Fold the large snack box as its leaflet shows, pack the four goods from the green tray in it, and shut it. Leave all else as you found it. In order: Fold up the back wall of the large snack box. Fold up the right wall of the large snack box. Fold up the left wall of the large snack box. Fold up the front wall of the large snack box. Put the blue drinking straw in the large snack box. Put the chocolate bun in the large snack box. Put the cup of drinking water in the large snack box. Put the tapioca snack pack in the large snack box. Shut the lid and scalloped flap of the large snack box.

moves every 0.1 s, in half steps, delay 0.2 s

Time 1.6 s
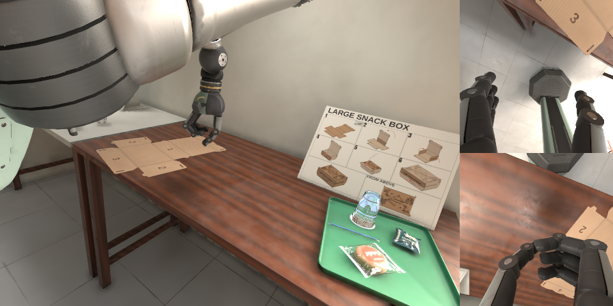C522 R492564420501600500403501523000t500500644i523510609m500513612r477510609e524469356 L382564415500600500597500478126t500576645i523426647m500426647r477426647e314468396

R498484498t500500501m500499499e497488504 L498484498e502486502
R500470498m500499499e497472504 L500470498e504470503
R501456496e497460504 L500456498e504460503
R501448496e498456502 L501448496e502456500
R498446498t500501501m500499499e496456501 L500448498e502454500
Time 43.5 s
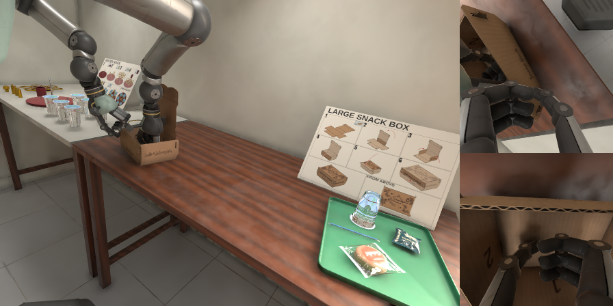C522 R441597462500599510427493567000t500500644i523511608m500511608r477511608e477488402 L407582461532593515407534490000t500500645i523489608m500489608r477489608e326481486

R499452494 L462456533504518501500
R498416498500502500500t500498501 L458452558502524500500
R501396496500504500500t500505498e514436498 L464458577502526502500
R502392486500504500500t500507497 L474464589499526504500
R509398471500504500500 L481468594495526503500
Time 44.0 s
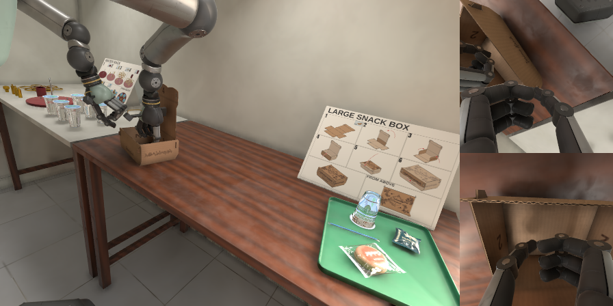C522 R441582461500599510427493568000t500494648i523511608m500511608r477511608e480479401 L399573473534593512406533505000t500500645i523489608m500489608r477489608e309475483

R517420442498504500500 L481472592495524503500e477474492
R523440419 L475474591495522503500
R529458403 L473480581497520504500
R536474398500500500500e558468430 L474486563498516502500
R542482399e550460429 L486490536500508500500
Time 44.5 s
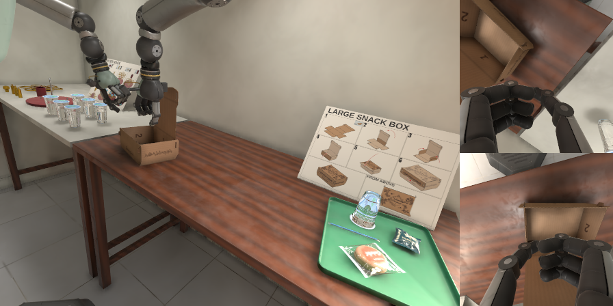C522 R445562445501599510429494570000t500499645i523511608m500511608r477511608e493467389 L393567498532595500408531525000t500500645i523489608m500489608r477489608e302469481

R546488398e551474421
R548490398e552488411
R551494397
R550494401
R549494405
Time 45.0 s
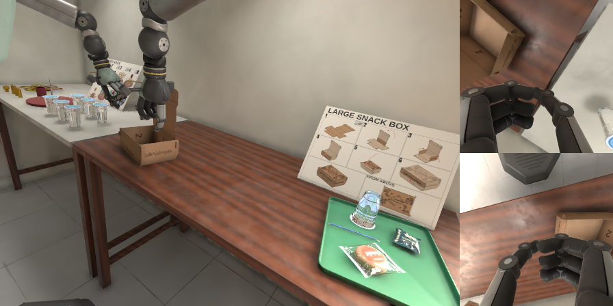C522 R457559418501599511429493570000t500499645i523511608m500511608r477511608e507461366 L391566503532595499409531528000t500500645i523489608m500489608r477489608e302469480

R544494412
R538494425
R521498457e507498453
R506500485
hold
